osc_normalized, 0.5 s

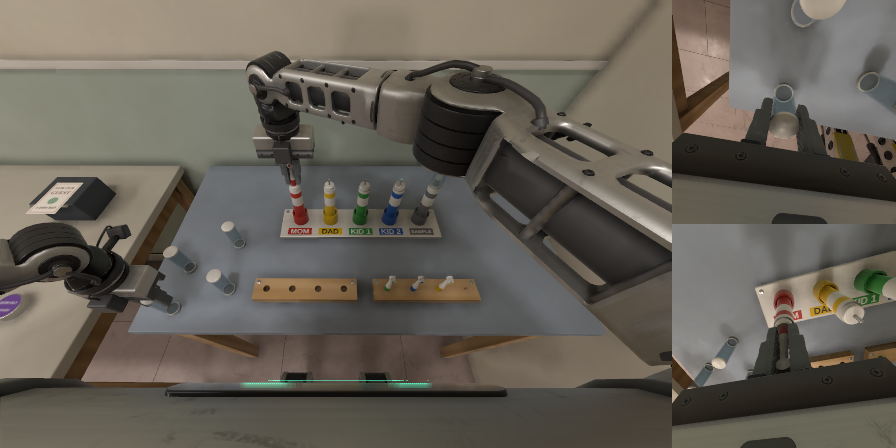R 504 101 172, 0 0 -100, -1 -100 0, 12. L 254 372 66, 0 0 -100, 0 -100 0, 29. Base. Head 0 54. Camera 113 0 535, 58 0 -81, 0 -100 0

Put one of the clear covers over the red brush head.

[0.001, 0.000, 0.015, 0.000, 0.000, 0.000, 0.29, 0.051, -0.054, 0.196, 0.000, 0.000, 0.000, 0.59, 0.000, 0.000, 0.000, 0.000, 0.000]
